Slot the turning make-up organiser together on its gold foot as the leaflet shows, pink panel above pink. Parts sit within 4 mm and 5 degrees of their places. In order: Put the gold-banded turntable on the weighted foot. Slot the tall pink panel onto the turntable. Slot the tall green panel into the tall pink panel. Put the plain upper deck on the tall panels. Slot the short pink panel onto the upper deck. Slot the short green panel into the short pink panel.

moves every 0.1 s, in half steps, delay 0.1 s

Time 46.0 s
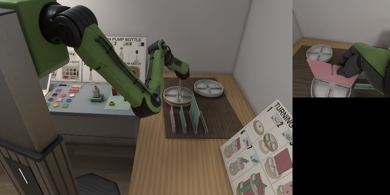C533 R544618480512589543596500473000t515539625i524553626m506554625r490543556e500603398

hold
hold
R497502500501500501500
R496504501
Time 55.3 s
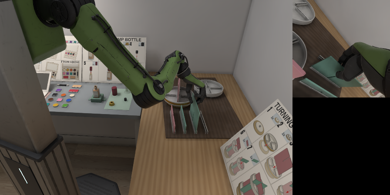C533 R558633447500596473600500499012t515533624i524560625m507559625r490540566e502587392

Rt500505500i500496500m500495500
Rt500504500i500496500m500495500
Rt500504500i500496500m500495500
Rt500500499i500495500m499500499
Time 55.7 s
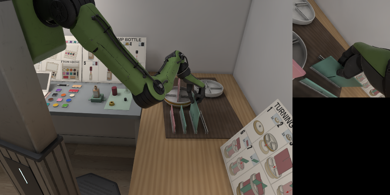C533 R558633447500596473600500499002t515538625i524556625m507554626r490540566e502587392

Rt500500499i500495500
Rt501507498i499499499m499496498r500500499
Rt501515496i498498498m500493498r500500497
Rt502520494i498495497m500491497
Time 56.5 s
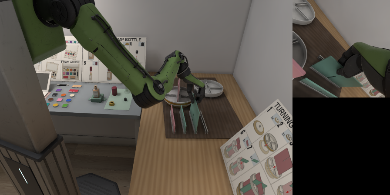C533 R558633447500596473600500499000t515540625i524554625m507554626r490541562e502587392

hold
Ri499494498r500501497
R500494500
R500480500e500482500
R499462501t501516494m498490495r500501498e500462500
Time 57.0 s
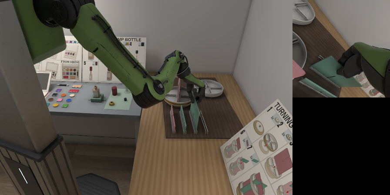C533 R558633447500596473600500499000t515540625i524554625m507553626r490541557e503586392

R500450500e500452500
R499446499e503452500
R500448500e503454500
R500458500e500456500
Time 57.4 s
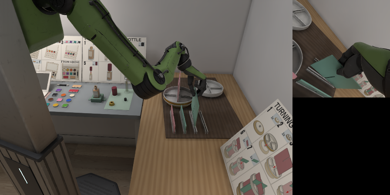C533 R557623447500596473600499499000t515540625i524554625m505553625r490542556e503577392

R500474500e497468500
hold
hold
hold
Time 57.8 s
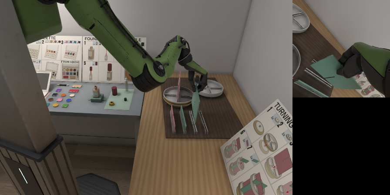C533 R558617447500596473600500499000t515540624i524554625m505553625r490542556e502570392

R500498500
hold
R499490501
R494472506497498500500
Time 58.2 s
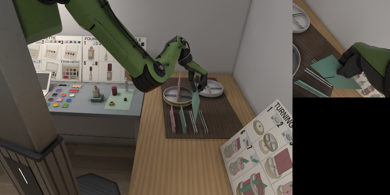C533 R558617447500596473600500499000t515540625i524554625m505553625r490542556e502571392

R490450512497494497500
R488432519505488490500
R487428524512482483500
R485444522516480482500
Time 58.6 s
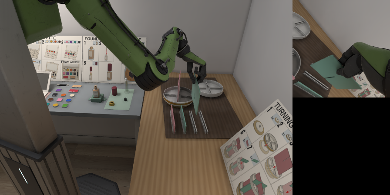C533 R556606450507596475600494505000t515540624i524554625m505553625r490542556e504569391

R487458521519478482500t500515494m500490494r500501500
R488468519520478484500
R487472518520476484500
R487476515519474485500
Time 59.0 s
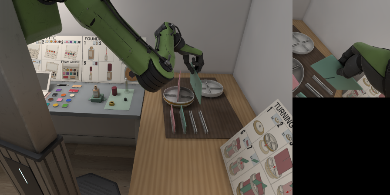C533 R554597455523597491596479520000t515539624i524554625m506552625r490543556e507564382

R487478515517472486500
R487480515514470489500
R487480515512468492500
R484482515509466495500
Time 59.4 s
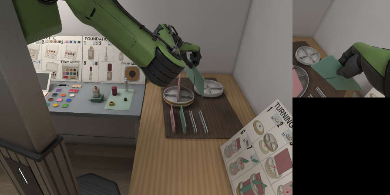C533 R552592459532595509587468537000t515539624i524554625m506552625r490543556e512553372

R484484515504464496500
R485486517500464497500
R487488518497466500500
R485490519493466501500
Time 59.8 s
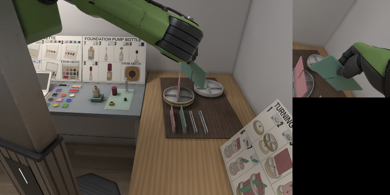C533 R549588463531593519573464557000t515539624i524554625m506552625r490543556e520534367

R487490524490466501500
R489490527487466501500
R489492529484468501500
R489494532482470501500
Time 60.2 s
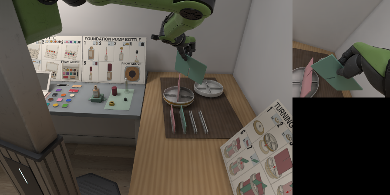C533 R546586468525595519556469577000t515539624i524554625m506552625r490543556e529511376

R489496535480470499500
R488496539479472498500
R488498542479472498500
R486500546477472497500
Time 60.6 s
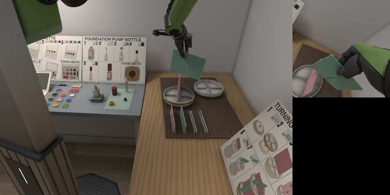C533 R543586475522597510538482591000t515539624i524554625m506552625r490543556e532490396

R485500551478474494500
R479500556479474492500
R479498550482476490500
R485498531489484491500
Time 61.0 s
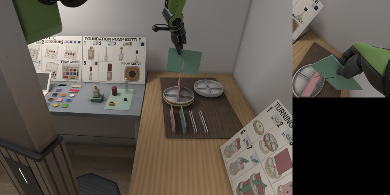C533 R540586486526597499518496598000t515539624i524554625m506552625r490543556e526478422

R491498511496492493500
R499498499499496496500
R500498497
hold
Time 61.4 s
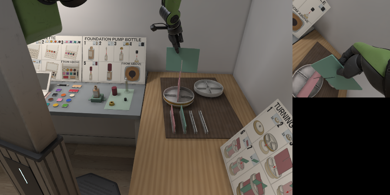C533 R538586488531595497512499599000t515539624i524554625m506552625r490543556e523476430

hold
hold
R496490498501498501500t499515495m500490495
R496484498503496503500
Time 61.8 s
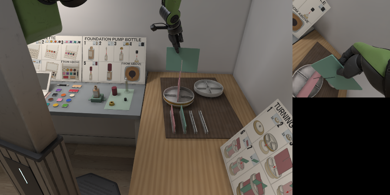C533 R538586489530595497512499599000t515539624i524554625m506552625r490543556e523475430

R496488498
hold
hold
R500498503500500500500
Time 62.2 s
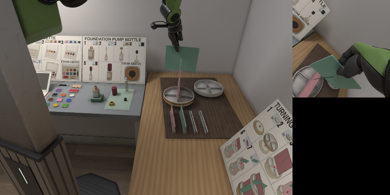C533 R538584488529596499510498599000t515539625i524554625m508552625r490543556e524475427

Rm497489494
R500500500
R501510499499502499500
R503516500499506496500
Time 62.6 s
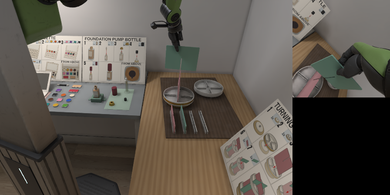C533 R538584488529596499510498599000t515539625i524554625m505552625r490543556e524475427

R501512501499504496500
hold
hold
R499500499
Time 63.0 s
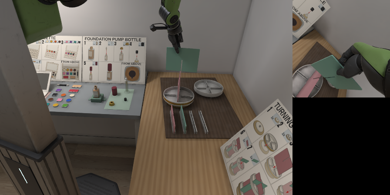C533 R538586489531595497512499599000t515539625i524554625m505552625r490543556e523475431

hold
R497500500499498501500
R496502498497496503500
hold
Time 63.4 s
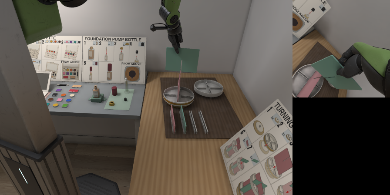C533 R538586488530595497511500599000t515539625i524554625m505552625r490543556e523475431

hold
hold
hold
R498498504500498500500
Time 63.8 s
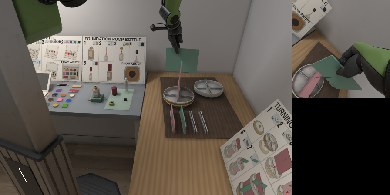C533 R538586488530595496511500599000t515539625i524554625m505552625r490543556e523476430

R498496507
hold
hold
hold
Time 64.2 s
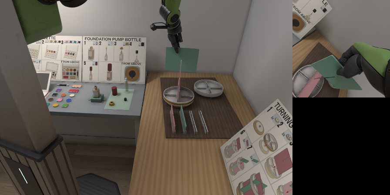C533 R538586489530595496510501600000t515539625i524554625m505552625r490543556e523475431

R500502500
R500514500e500514497
R500530500e500532497
R500544500e500542503
R500552500e497546511
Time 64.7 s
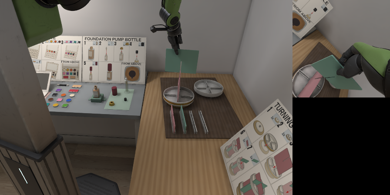C533 R538589489530595497510501600000t515539625i524554625m505552625r490543556e523478431

R499554501e497548511
R499550501e498546507
R499548501e498546507
R500546500e498544504
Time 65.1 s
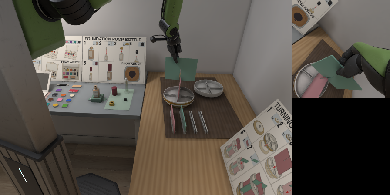C533 R537600489530595496510501599000t515539625i524554625m505552625r490543556e522489432

R500544500e500544500
R501546501e499544501
R500542500e500542497
R499530501e503536489
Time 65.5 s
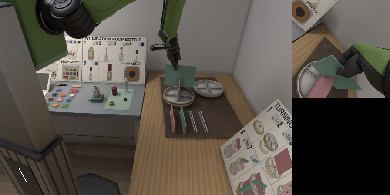C533 R538610489530595495510501599000t515539625i524554625m505552625r490543556e522499432

R500514500
hold
R499498499
hold
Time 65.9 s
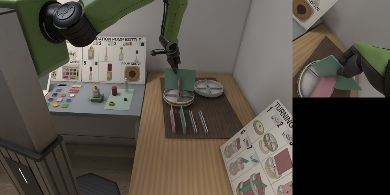C533 R538614489530595497510500600000t514539625i524554625m505552625r490543556e523504431

hold
hold
R503502497499500501500
R506504497
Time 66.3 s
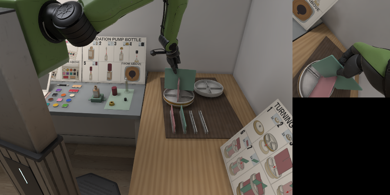C533 R538614489530595497510501600000t514539625i524554625m505552625r490543556e523503431

R504502499499500501500
R501500499
hold
hold
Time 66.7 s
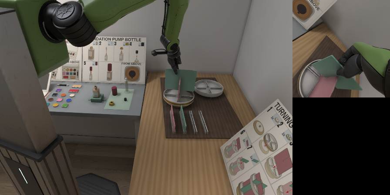C533 R539615488529596496510501600000t514539625i524554625m505552625r490543556e523504430

R497508500497500500500
R497516500496502501500
R499512501
hold
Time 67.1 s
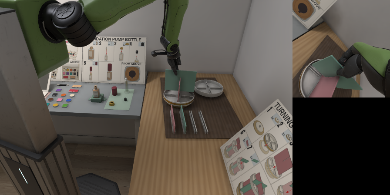C533 R538616488528596494510503599000t514539625i524554625m505552625r490543556e523505432

hold
hold
hold
R499502501
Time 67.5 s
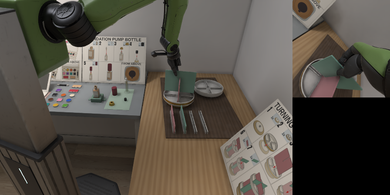C533 R538617488528596494511503599000t514539625i524554625m505552625r490543556e523505433

R499510501e500512500
R500526500e501528499
R500540500e500540500
R500542500e500542500
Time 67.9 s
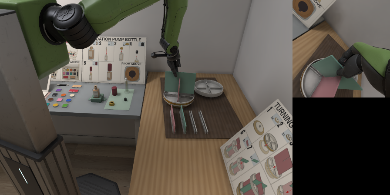C533 R538619488528596494511503599000t514539625i524554625m505552625r490543556e522507432

R499532501e500532500
R499514501
hold
hold
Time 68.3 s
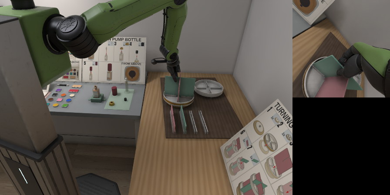C533 R538626488528596494511503599000t514539625i524554625m505552625r490543556e522514433

hold
Rt499512496i499496498m500491495
Rt500505498i500498499m500497498
Rt500499500i500501500m500501500
Rt500498500i500502500m500502500
Rt500497500i500503500m500503500
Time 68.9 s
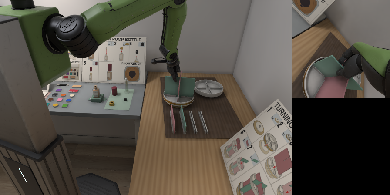C533 R538626488528596494511503599001t514537625i524554625m505553625r490543556e522514433

Rt500496500i500504500m500504500
Rt500494499i500507500m500507500r500498504
R500498500i500505500m501506500r500497506
R500488500t501498499m501505500r500497507e500490497
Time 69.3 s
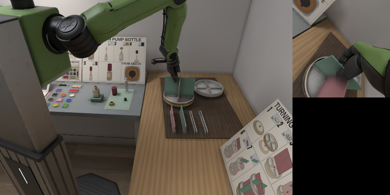C533 R538626488528596494511503599010t514533625i524559625m505558625r490543557e522514433

R500472500t501500500r500499506e500472497
R500456500e502460493
R500446500e503452489
R499446499r500500501e503452489
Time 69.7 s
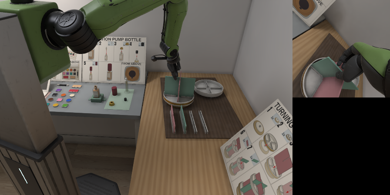C533 R538621488528596494510503599016t515531624i524562625m506562625r490540565e523509432

R499448499e502454493
R500458500e500458503
R500472500e497466511
hold
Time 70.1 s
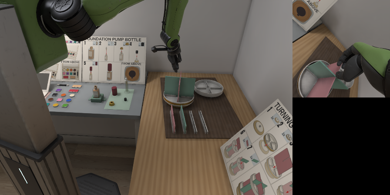C533 R538610488528596495510502599016t515531624i524562625m506562625r490540566e523499431

hold
hold
hold
hold
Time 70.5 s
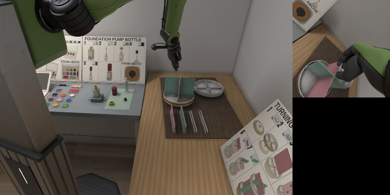C533 R538609488528596494511503599016t515531624i524562625m506562625r490540566e523497432

R499498501i500501501
Rt500493502i499509503m500495496
Rt499479503i498524503m499483482
Rt500469501i496533500m499483466
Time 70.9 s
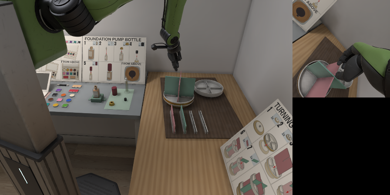C533 R538609488528596494511503599021t515527625i524568627m506559622r490540566e522497432

Rt501467498i493532496m501487461
Rt501476496i494520495m501496472
Ri495509497
Rm501500495
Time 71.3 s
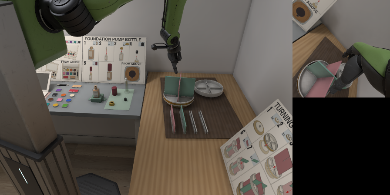C533 R538609488528596494511503599067t515491624i517603625m506542579r490540566e522497432

Rm500501496
Rt500499500
B500500503
B500500514
